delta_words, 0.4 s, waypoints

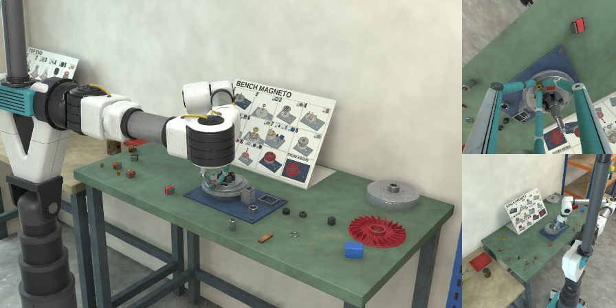R -46 725 1534, 15 97 17, 25 -21 95, 16, tips 0 -15 199, 13 7 199, -13 8 199. Base. Camera 791, 0 38 92, 100 -1 0

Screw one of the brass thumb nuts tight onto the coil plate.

R right 0 tipaway 1 cw 11 tipleft 2 close 9t500504500i496498500m504497500 B500500500
